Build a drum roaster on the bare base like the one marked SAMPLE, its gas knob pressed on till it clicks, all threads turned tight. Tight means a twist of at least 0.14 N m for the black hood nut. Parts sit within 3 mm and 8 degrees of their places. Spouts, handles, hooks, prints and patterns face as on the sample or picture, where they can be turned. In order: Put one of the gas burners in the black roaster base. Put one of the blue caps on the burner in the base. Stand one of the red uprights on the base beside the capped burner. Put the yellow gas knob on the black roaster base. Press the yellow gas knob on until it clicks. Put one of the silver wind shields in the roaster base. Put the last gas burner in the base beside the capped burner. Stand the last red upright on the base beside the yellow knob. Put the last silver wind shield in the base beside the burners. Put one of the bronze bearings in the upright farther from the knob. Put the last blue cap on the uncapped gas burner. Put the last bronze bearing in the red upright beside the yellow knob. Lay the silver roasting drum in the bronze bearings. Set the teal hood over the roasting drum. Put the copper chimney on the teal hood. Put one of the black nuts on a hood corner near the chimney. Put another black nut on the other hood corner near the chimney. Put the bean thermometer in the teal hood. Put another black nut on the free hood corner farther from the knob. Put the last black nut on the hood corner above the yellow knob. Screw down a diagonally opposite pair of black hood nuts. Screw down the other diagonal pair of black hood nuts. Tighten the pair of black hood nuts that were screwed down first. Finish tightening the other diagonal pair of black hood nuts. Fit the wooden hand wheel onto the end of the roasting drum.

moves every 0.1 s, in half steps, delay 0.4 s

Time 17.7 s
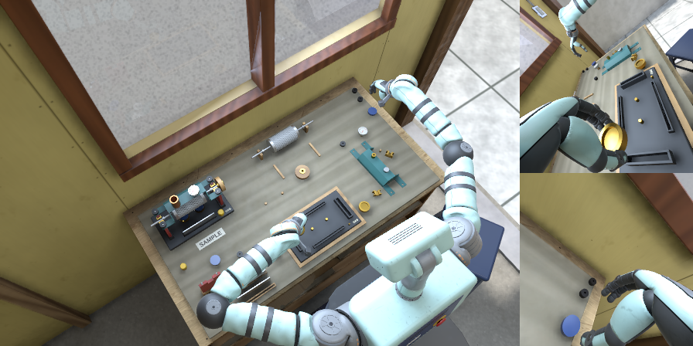C564 R604871510500600499466500594054t513506605i520572606m505572605e651830425 L525864377500600500454499411033t513484604i520438606m505438605e463812304

R499522495 L503540499
R499512495 L499524497
R500504496 L498510496
R499500497 L498502496
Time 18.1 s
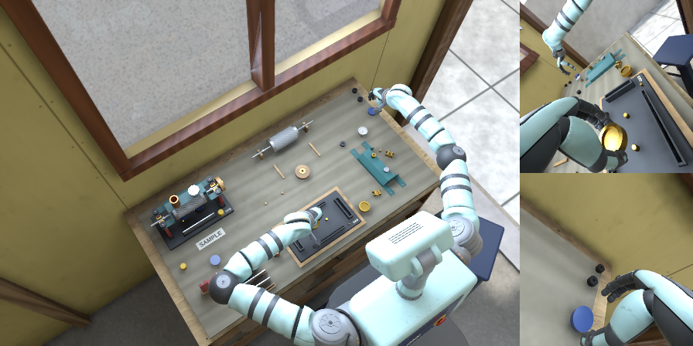C564 R604885511500600500471500596054t513506605i520572606m505572605e648836424 L537877385500600499443499418033t513484604i520438606m505438605e468824319

hold
hold
hold
hold
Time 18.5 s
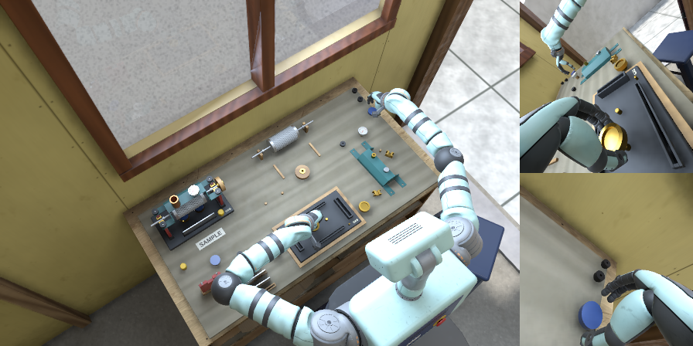C564 R604890511500600500471500596054t513506605i520572606m505572605e647838424 L538884386500600500443500418033t513484604i520438606m505438605e469829319

R500494496
R501492494
R500490493
L498496496
hold
R500496496
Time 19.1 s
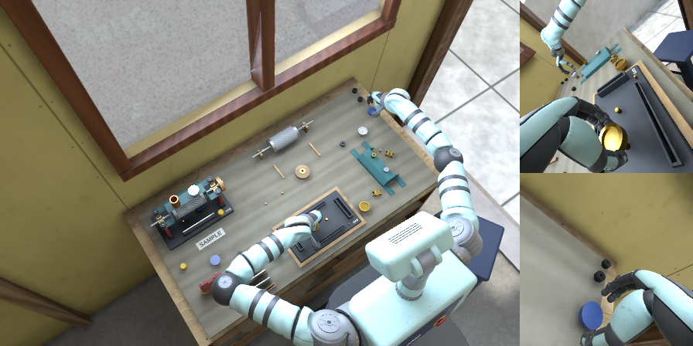C564 R604890511500600500471500596054t513506605i520572606m505572605e647838424 L537884386500600500443500418033t513484604i520438606m505438605e469829319

hold
R500498496t500505500i500496500m500495500 L501500498
R500502496 L501504498499500497500
R499506497t500501500i500499500m500499500 L501506498499500495500
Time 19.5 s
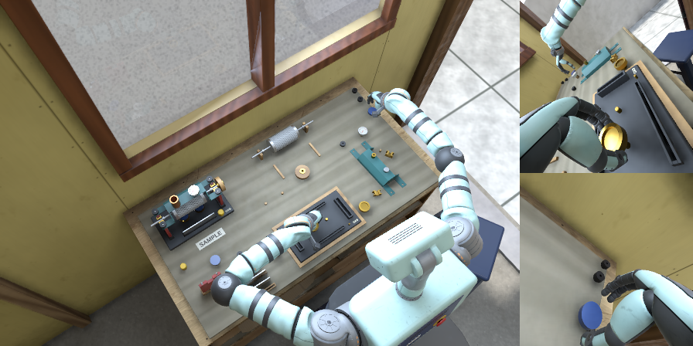C564 R604889511500600500471500596054t513506605i520572606m505572605e647838424 L537884386500600500443500418033t513484604i520438606m505438605e469829318

R499506497t500505500i500498500m500498500 L499506497498500496500
R499506497t500502500m500499500 L499506497
R500508496t500505500i500497500m500497500 L499508497
R500506496t500509499i500495499m500495499 L499508497
R499506497t500499500i500499500m500501500 L502506497
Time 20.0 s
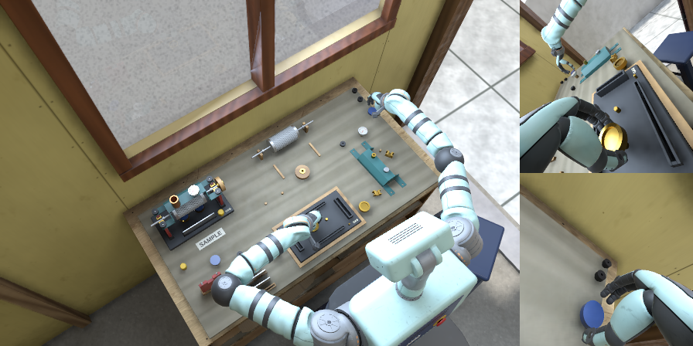C564 R604891511500600500471500596047t513509605i520569606m505568605e647839424 L537885386502600499443500418033t513484604i520438606m505438605e469830318

R499506497i500501500m500502500 L502506497
hold
Rm500501500
hold
